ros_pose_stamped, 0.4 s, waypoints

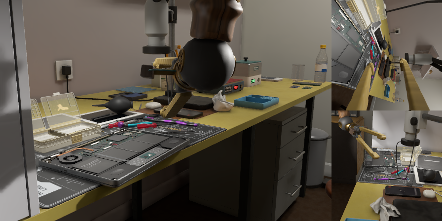R 768 -191 137, 67 -69 -28, 25 -14 96, 106. Camera 305 569 274, 51 -84 -22, -86 -52 0
pose: {position: {x: 0.7675, y: -0.1913, z: 0.1374}, orientation: {x: 0.727, y: 0.331, z: 0.205, w: 0.566}}
gripper: {position: 0.1060}

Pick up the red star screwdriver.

pose: {position: {x: 0.7759, y: -0.1998, z: 0.1241}, orientation: {x: 0.742, y: 0.278, z: 0.234, w: 0.563}}
gripper: {position: 0.0525}
